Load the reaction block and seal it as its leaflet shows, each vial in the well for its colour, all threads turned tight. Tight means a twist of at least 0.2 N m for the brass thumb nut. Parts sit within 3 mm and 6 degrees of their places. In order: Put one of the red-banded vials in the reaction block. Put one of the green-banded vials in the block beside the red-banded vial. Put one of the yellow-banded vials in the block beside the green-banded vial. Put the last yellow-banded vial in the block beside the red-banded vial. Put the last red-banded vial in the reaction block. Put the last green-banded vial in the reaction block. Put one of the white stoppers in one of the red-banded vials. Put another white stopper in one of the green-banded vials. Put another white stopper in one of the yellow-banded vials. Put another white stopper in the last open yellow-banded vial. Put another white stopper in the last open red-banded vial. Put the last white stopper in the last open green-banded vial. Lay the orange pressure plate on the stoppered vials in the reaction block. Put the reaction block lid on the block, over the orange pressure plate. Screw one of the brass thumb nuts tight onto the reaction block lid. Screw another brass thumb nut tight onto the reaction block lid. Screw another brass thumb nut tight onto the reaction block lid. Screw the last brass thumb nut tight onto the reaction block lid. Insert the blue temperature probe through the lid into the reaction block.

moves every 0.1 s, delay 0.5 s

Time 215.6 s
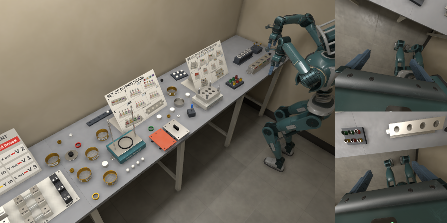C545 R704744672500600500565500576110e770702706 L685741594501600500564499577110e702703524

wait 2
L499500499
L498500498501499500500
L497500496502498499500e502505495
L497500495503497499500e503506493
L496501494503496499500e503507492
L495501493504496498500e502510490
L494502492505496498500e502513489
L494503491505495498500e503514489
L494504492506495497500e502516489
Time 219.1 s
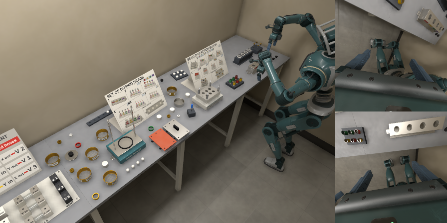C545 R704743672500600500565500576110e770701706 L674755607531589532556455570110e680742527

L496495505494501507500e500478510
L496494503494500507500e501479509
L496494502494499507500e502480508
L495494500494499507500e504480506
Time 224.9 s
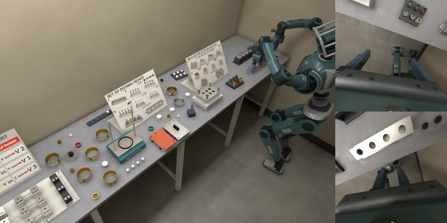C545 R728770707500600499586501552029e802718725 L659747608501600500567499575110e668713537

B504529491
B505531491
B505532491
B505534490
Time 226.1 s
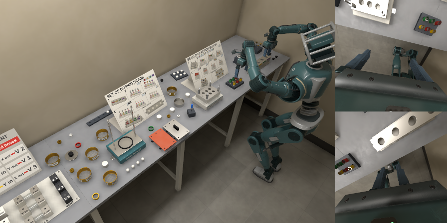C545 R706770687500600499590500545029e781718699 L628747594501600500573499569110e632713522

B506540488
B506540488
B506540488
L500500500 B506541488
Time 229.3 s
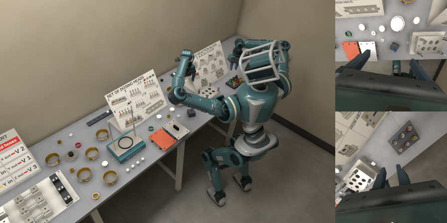C545 R628770637500600499598500521029e704717630 L529747567501600500587499548110e515713496

B501505499
hold
B500501500
hold
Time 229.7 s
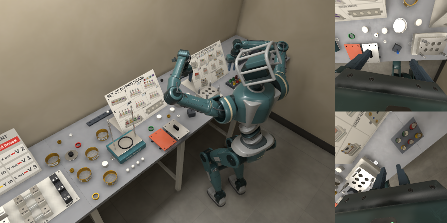C545 R624770635500600499598500520029e699717627 L525747566501600500588499547110e509713496

hold
R501501501
R508507505500502500500
R516515509500505500500
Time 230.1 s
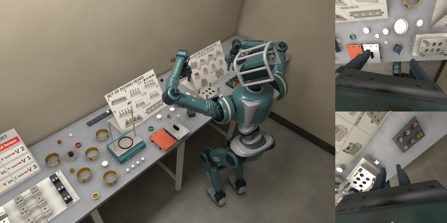C545 R623770635500600499598500519029e698717626 L523747566501600500588499547110e507713495

R523522514500508500500
R528526517500509500500
R531529518500510500500
R531530519501510500500
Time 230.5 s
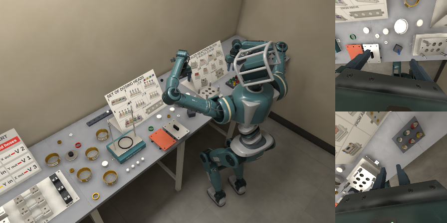C545 R623770635500600499598500519029e698718626 L523747565501600500588499547110e507713495

R528530517501507499500e519513494
R524529514500505499500e515512495
R518523510e511509496
R512516507
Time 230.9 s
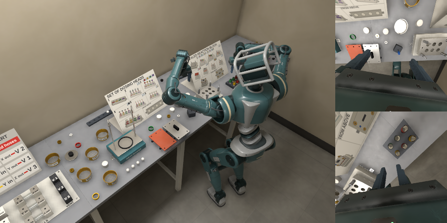C545 R634780642500600499600501507029e706723625 L523747566501600500588499547110e507713495

R506508504
R501503501
hold
hold
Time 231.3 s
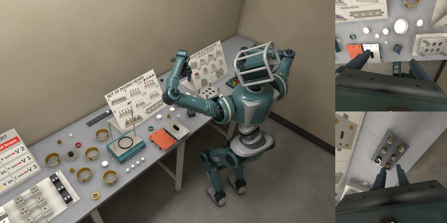C545 R645793648500600500600500497029e715730622 L523747566501600500588499547110e507713495

R500509500
R499517500
R499520500
R500519500
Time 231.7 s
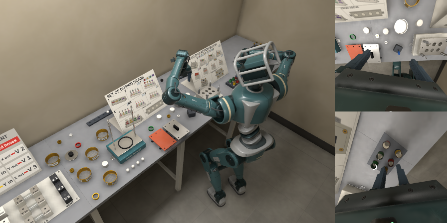C545 R648796650500600500600500497029e717732622 L523747565501600500588499547110e507713495

R500517500
R500514500
R500508500
hold
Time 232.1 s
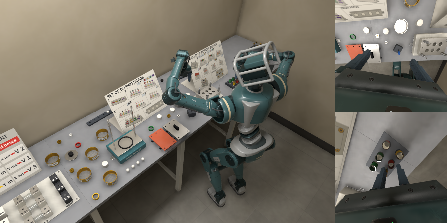C545 R647801650500600500600500497029e716733622 L523747566501600500588499547110e507713495

hold
R500500500500500501487
hold
R500500500500500500500
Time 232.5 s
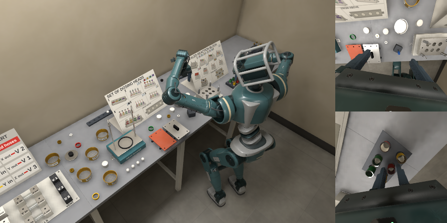C545 R647808650500600500600500497029e716736623 L523747566501600500588499547110e507713495

hold
hold
R500499500500500500495
hold
R500500500
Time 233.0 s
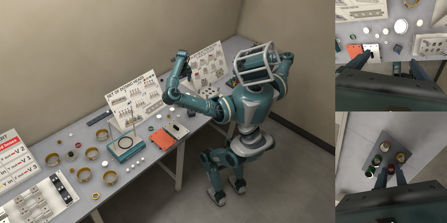C545 R647808650499600500600501497020e716736623 L523747566501600500588499547110e507713495

hold
R500499500
R500495500
R500490500
R500486500
R499483500
R497478498e498489499
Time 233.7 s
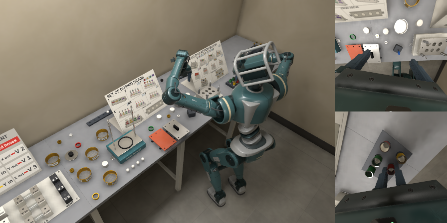C545 R647808650500600500600500497020e716736623 L523747566501600500588499547110e507713495

R492472495
R485465490
R478461486
R474459483
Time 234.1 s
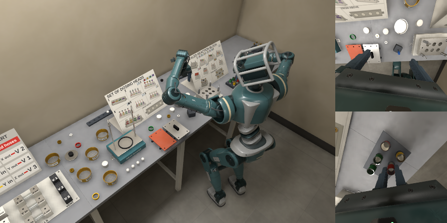C545 R647804650500600500600500497020e716735623 L523747566501600500588499547110e507713495

R472460481500499500500
R468467479500495500500e474478504
R463476476500491500500e469479505
R460487474500488500500e464485506
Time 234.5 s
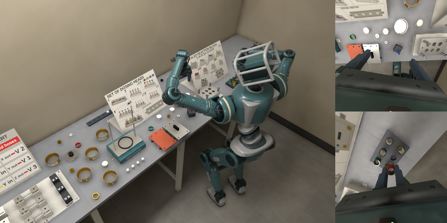C545 R644792648500600500600500497020e715730622 L523747566501600500588499547110e507713495

R457496472500485500500e461489507
R456500471499484500500e458492506
R455500472500484500500e457493504
R456501472500484500500e455495501
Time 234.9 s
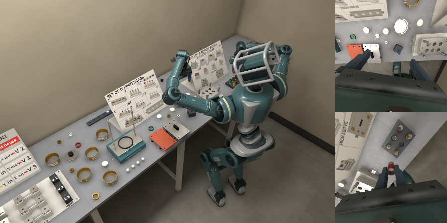C545 R631775639500600500600500500020e705721624 L523747565501600500588499547110e507713495

R456500471500484501500e456497499
R456500471500483501500e455498496
R456501472500484500500e454499493
R456505472500485500500e454502491
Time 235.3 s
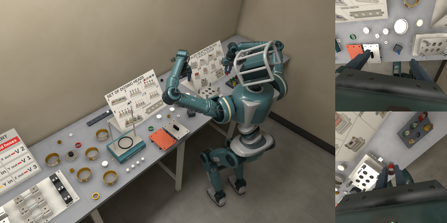C545 R613772627501600500598499521020e688716627 L523747566501600500588499547110e507713495

R459511473500487501500e457505490
R465521477500491501500
R471529482
R480527488500499500500
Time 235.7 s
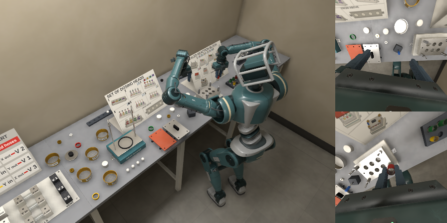C545 R594772615500600500590499544020e668714626 L523747566501600500588499547110e507713495

R488519492
R494510496
hold
hold
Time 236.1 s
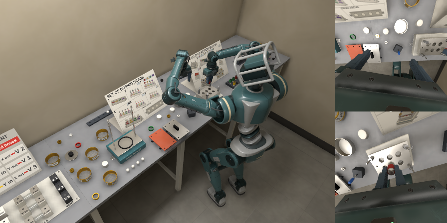C545 R577777603501600500580499561020e649716622 L523747565501600500588499547110e507713495

hold
hold
hold
R500502500
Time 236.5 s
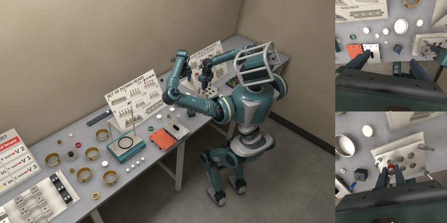C545 R570786599501600501579499561020e641721620 L523747565501600500588499547110e507713495

R499504500
R499506499
R499506499
R500506499
R500506500
R500506500
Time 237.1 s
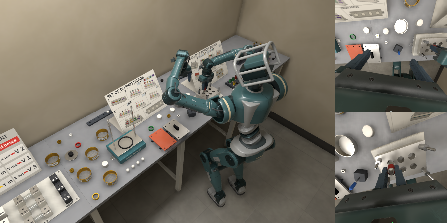C545 R570787599501600500579499561020e641721620 L523747565501600500588499547110e507713495

R500505500
R500505500
R500506500
R500506500
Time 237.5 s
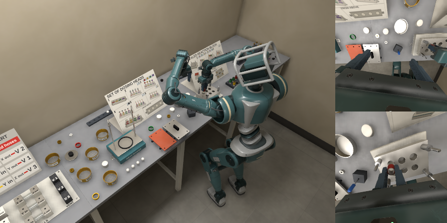C545 R570789599501600500579499561020e641722621 L523747565501600500588499547110e507713495

R500506500e498500499
R500506500
R500505500
R500505500
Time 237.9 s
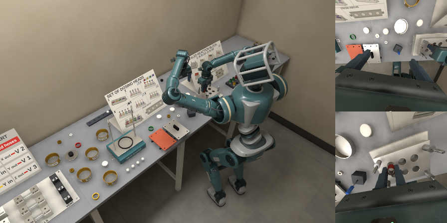C545 R570792599501600500579499561020e640724621 L523747565501600500588499547110e507713495

R500505500
R500504500
hold
hold
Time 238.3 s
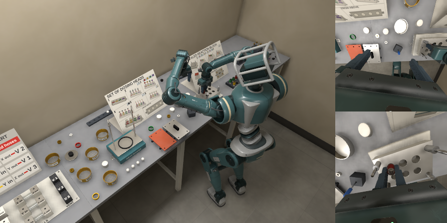C545 R570794599501600500579499561020e640724621 L523747565501600500588499547110e507713495

R500501500499500500510
R500501500499500500507
hold
hold
R500495500
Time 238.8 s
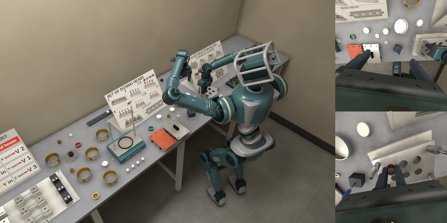C545 R570796599500600500579499561020e640725621 L523747565501600500588499547110e507713495

R501483500
R504472504
R511465510
R520467517500502500503e524482505
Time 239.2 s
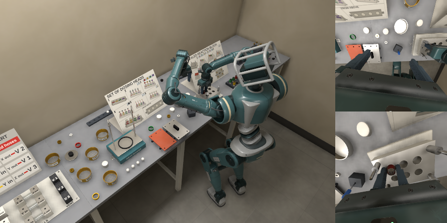C545 R570796599501600500579500561027e640726621 L523747566501600500588499547110e507713495

R530477525500506500500e534485509
R536488530500510499500e540492511
R539495533500513499500e542497511
R540499534500515500500e543500510
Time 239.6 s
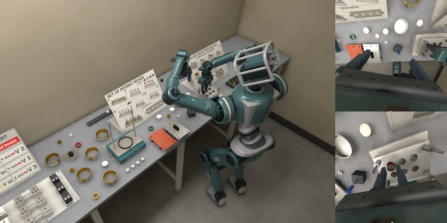C545 R571789599500600500579500561027e642723621 L523747565501600500588499547110e507713495

R541500534500515500500e544502508
R540500533500514500500e541503505
R540500534500515499500e540503502
R540500534500515499500
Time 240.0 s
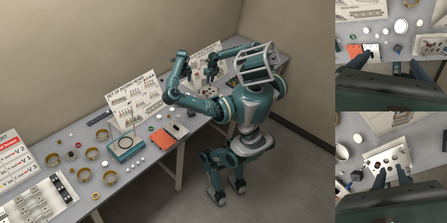C545 R583779610500600500584500554030e656717625 L523747565501600500588499547110e507713495

R539501533500514500500
R540501534500514500500
R540502534500514499500e533505495
R539507533500513500500
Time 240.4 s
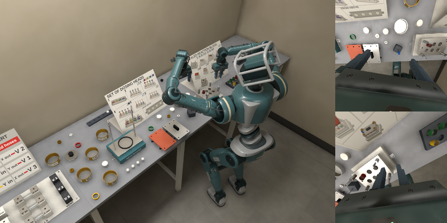C545 R600778624500600500594500534030e675718628 L523747566501600500588499547110e507713495

R536516530501510500500
R532527527500506499500
R525534522500503499500
R520534517
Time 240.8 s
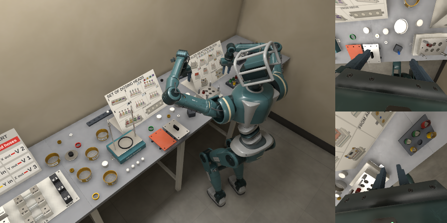C545 R617779639500600499599500513030e692721628 L523747566501600500588499547110e507713495

R514526512e508509499
R509516507e504503499
R503507503
hold
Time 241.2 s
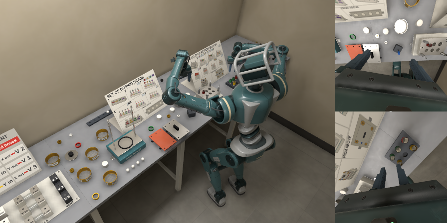C545 R633785653500600499600500498030e703726627 L523747565501600500588499547110e507713495

hold
R501507500
R502515499501500501500
R502519499
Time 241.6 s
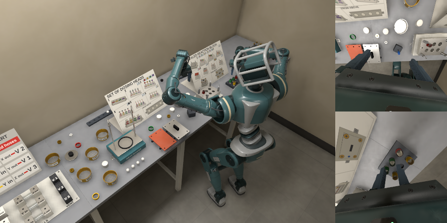C545 R640797658501600499600499497030e707731627 L523747566501600500588499547110e507713495

R501518500
R501515500
R500512500
R500507500
